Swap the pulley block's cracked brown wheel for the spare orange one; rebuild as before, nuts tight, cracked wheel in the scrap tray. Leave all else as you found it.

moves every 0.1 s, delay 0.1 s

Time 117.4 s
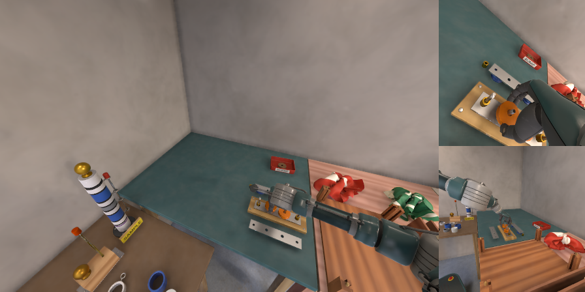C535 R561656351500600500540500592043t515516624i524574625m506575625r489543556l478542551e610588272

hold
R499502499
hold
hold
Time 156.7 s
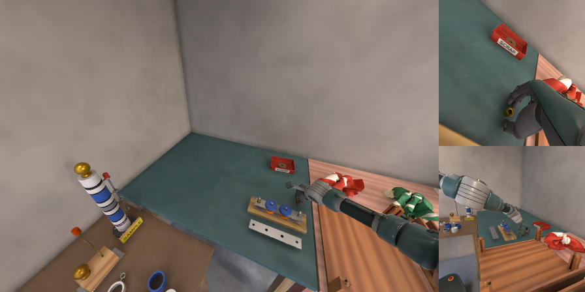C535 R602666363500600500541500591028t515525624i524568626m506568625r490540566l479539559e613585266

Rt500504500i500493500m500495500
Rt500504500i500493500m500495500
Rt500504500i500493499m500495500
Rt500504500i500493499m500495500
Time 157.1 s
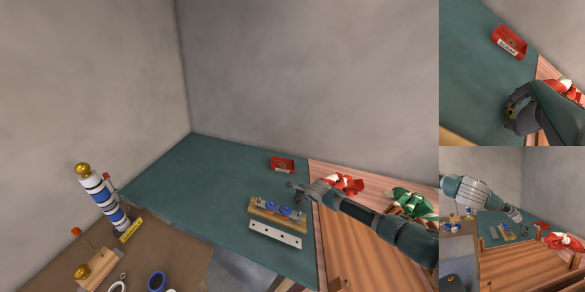C535 R602665364500600500541500591015t515531624i524560626m506562625r490540566l479539559e613585267

Rt500505500i500493500m500495500
Rt500500499i499500500m500495500
Rt500505499i499499499m500499499
R499500499t501510497i498497498m500497498r500501498l500501498
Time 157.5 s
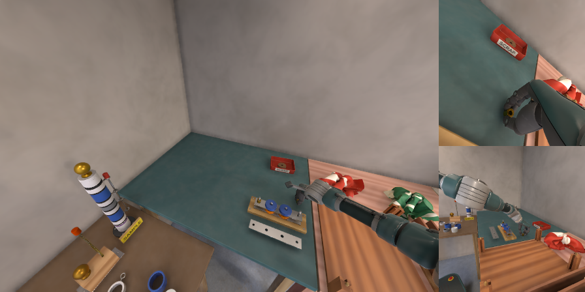C535 R602665364500600500541500591011t515531625i524556626m507558626r490540566l479539559e613585267

Rt501512497r500500497l501500497
R499496499t501510497i499495498l501500497
R499492499t501509498m499496498r500500497l501500497
R499482499t501508498r500500497
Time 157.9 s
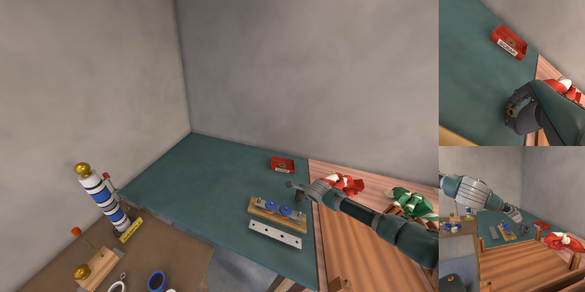C535 R602665364500600500541500591009t515533624i524556625m507559625r490540563l479539557e613585266

R499472499r500500497l500500498
R499461499r500500497l500500498
R498455497
R493459488t501509497r500501497l500501498
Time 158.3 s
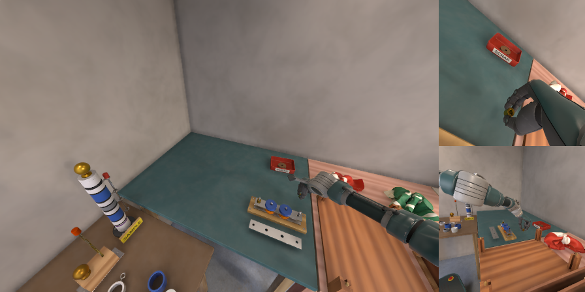C535 R602652364500600500541500591009t515533624i524556625m506558625r490540560l479539554e615581264

R487469478
R481484468t501510497
R478495462t502511497i499494498m500495498r499501499l500501499
R478502461500500500500t502512497i498493498r499501499
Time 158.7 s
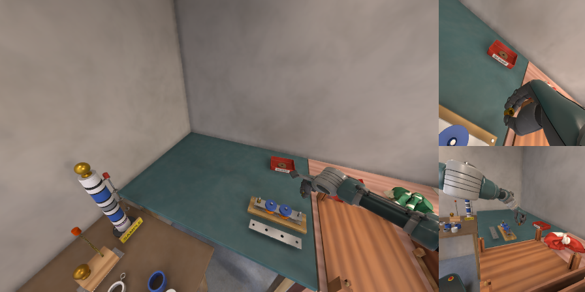C534 R596642354500600500541500591009t515533624i524556625m506558625r491541558l479540552e619576258

R480502466l500501499
R484502473r500501499l500501499
R488501480
R493500488
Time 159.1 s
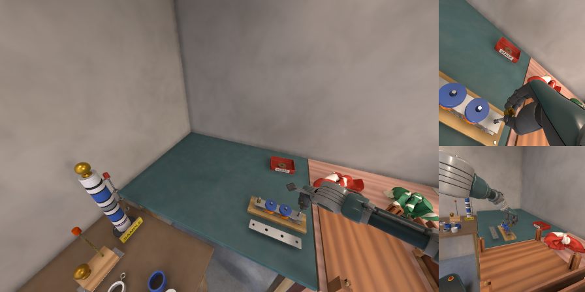C534 R589643341500600500541500591008t515534624i524556626m506558625r490542556l478542551e622573250

hold
hold
hold
hold
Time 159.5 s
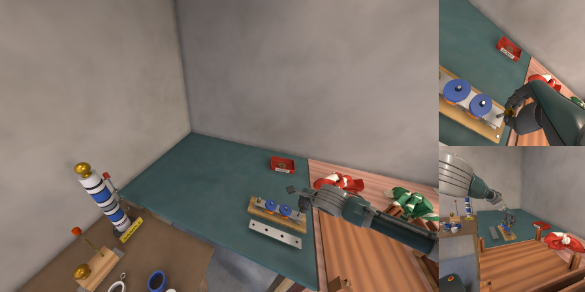C534 R588643339500600500541500591008t515534624i524556626m506558625r490542556l478542551e622573249

hold
R498501500
R498503500
R499505500
R499504500e500497502
R499504499
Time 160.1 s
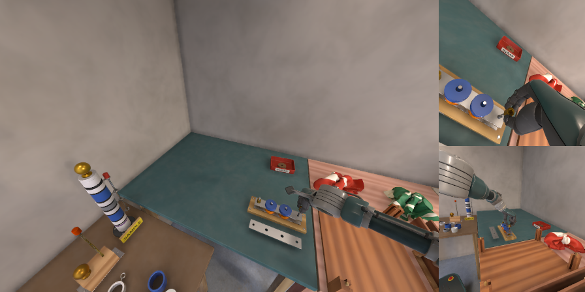C534 R588644340500600500541500591008t515534624i524556626m506558625r490542556l478542551e622573250

R499504499
hold
hold
Rt501511496r500501499
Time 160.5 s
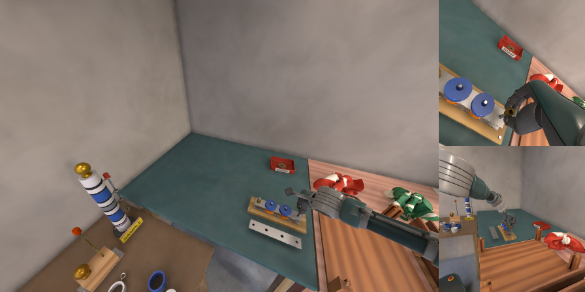C534 R588646340500600500541500591008t515534624i523556626m506558625r490542556l478542551e622573251

hold
R499501499
R499508499
R499516499
